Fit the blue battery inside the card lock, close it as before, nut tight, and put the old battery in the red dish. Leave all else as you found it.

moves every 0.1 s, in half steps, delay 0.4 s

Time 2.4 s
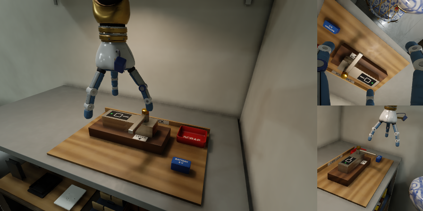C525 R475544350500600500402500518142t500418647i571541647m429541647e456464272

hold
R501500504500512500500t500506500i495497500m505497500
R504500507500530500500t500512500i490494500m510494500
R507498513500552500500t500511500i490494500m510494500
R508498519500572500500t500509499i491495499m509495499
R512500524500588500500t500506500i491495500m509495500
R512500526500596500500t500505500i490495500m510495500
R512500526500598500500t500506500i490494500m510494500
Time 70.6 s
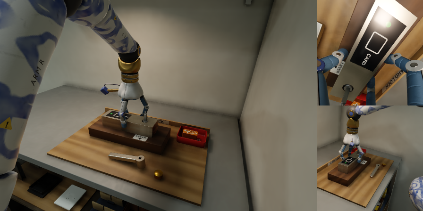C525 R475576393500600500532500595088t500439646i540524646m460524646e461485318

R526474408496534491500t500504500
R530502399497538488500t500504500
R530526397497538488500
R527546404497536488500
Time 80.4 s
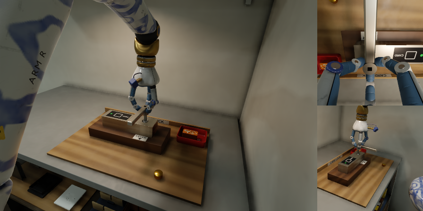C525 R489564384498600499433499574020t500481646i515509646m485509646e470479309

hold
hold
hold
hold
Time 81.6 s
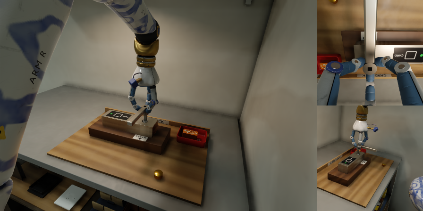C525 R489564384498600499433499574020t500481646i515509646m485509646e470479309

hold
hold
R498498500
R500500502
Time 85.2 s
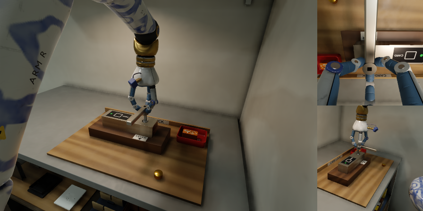C525 R489564384498600499433499574020t500481646i515509646m485508646e470479309

R501502504
R503502503
R504500501
R502500498
R501498496
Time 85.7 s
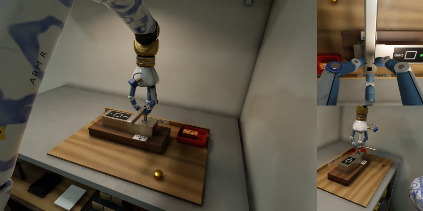C525 R489564384498600499433499574020t500481646i515509646m485508646e470480309

hold
R502500502
R500504502
R500506500
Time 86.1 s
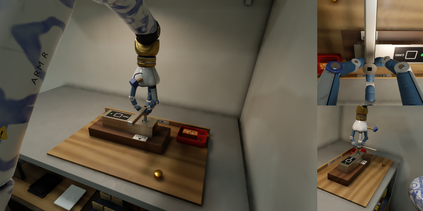C525 R489564384498600499433499574020t500481646i515509646m485509646e471480309

R500506500
R500504500
R500504500
R500504500
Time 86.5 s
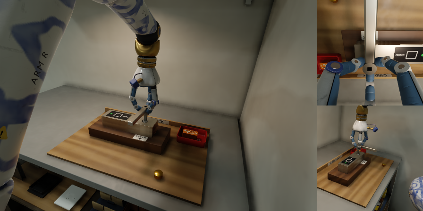C525 R489565384497600499433499574020t500481646i515509646m485509646e471480309

R500504500
R500506500
R500506500
R500506500500498502500i473483480m529484479
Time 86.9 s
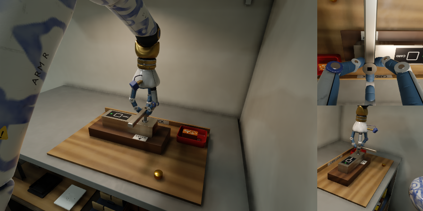C525 R489566384498600499433499574020t500481646i515509646m485509646e471480309

R500504500
R502504500
R500506500
R500506500
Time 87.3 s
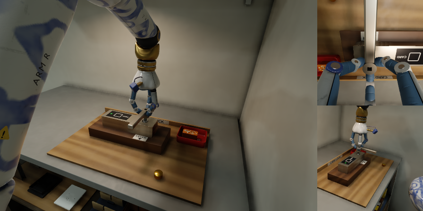C525 R489568384497600499432498574020t500481646i515508646m485509646e471480310

R500506500498500500500
R500506500
R500506500
R500504498
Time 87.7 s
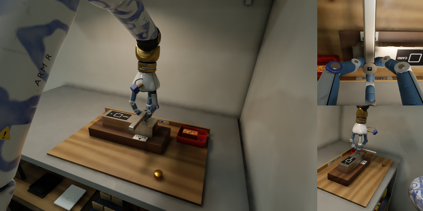C525 R489569384497600499432498574020t500481646i516508646m485509646e471480310

R500504498
R500504500
R500506500
R500506500
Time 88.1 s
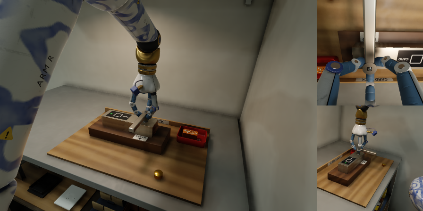C525 R489570384497600498432499574020t500481646i516508646m485509646e472481311

R500506500
R500506500
R500506500
R500508500i472484480m528484480
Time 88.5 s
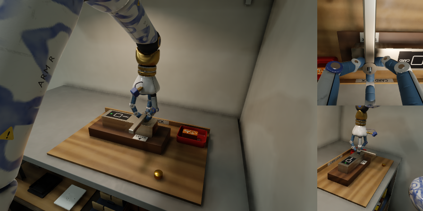C525 R489572384497600498432499574020t500481646i516508646m485509646e472481311

hold
R500506500498502500500
hold
R500504500498500500500
hold
R500500500500500500500
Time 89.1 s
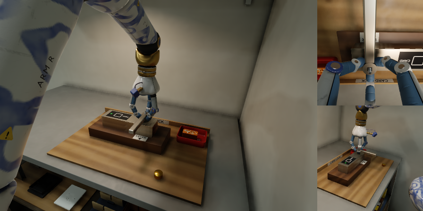C525 R489572384497600498433499574020t500481646i516508646m485509646e472481311

hold
hold
hold
hold
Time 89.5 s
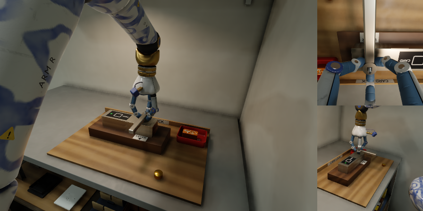C525 R489572384497600498433500574020t500481646i516508646m485509646e472482311

Rt500519490i477487485m523486485
R500502500t500507497i490495496m509494496
Rt500499500i501500500m500500501
Rt500499500i501500500m499501500
Rt500499500i501501500
R500496500t500498500i501501500m499501499
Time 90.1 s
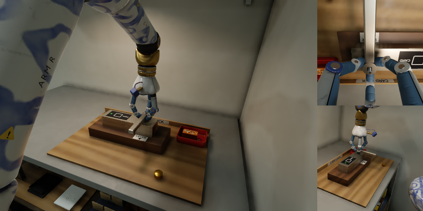C525 R489572384497600498433500574021t500481646i516509647m485509646e472481311

R500474500t500495500i505503500m495502500
R503454493500496500500t500490500i509506499m489506499
R509446467502484500500t500492500m491505500
R519448440502468500500t500496500
